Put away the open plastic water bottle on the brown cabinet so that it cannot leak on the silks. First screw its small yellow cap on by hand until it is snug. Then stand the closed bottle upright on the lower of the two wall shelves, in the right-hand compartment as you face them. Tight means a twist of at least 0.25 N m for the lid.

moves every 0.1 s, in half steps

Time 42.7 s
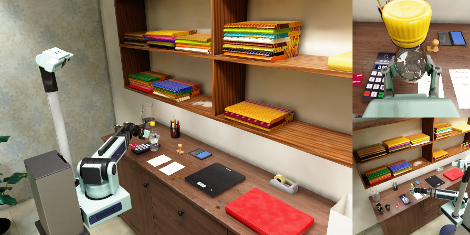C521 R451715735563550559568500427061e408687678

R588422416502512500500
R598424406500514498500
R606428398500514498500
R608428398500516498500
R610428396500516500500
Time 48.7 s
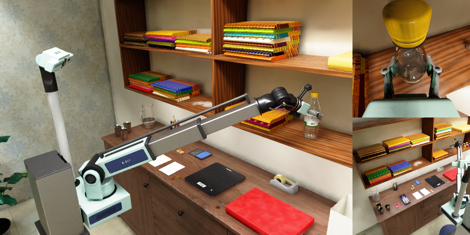C521 R652626567582550529534500406061e582607553

R498508500
R498512500
R498512500
R498512500
R500512500
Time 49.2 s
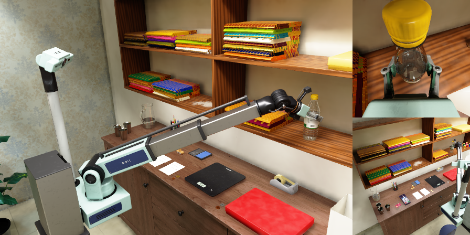C521 R652629567582550529534500406061e582609553

R500512498
R498498500
hold
R500498500
hold
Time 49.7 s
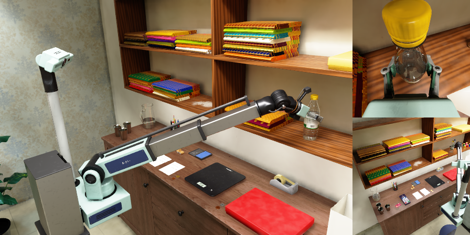C521 R652629567582550529534500406061e582609553

hold
hold
R500500498500500500510
R500500500500500500515
hold
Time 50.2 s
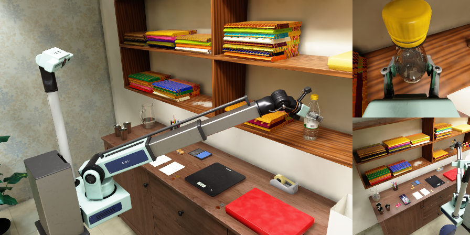C521 R652629567582550529534500406065e582609553

hold
R500500500
R498500500500500500512
R492498496
R480498492500500500505
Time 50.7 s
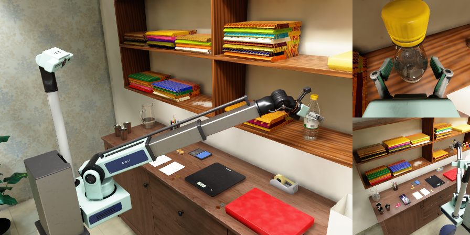C521 R651629567582550529534500406091e582609553

R454496484
R430494474
R404492464
R390490458
R382488456
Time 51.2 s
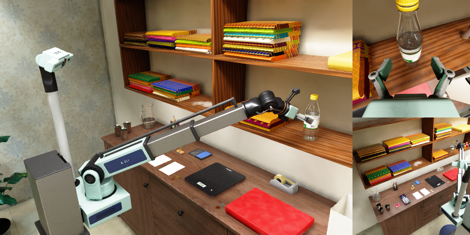C521 R635627561582550529534500406092e568609548

R380488458
R386490458
R394492460
R418492470
R442496478
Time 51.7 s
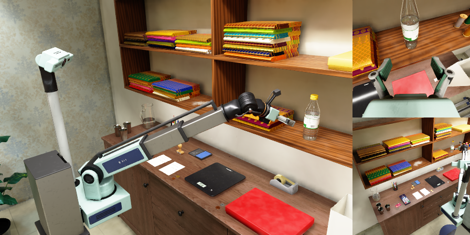C521 R612625553582550529534500406092e545608541

R470496490
hold
R496500498
hold
hold
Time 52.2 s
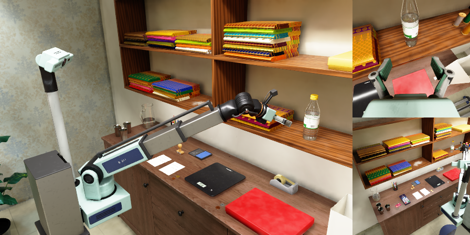C521 R610625552582550529534500406092e541607540

hold
hold
hold
R502500500
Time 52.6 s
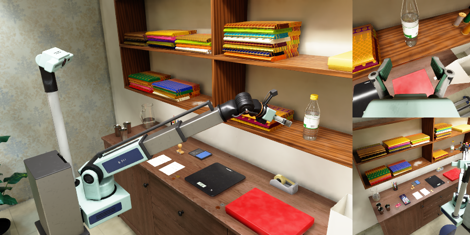C521 R610625552582550529534500406092e541608540

hold
hold
hold
hold
hold
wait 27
done
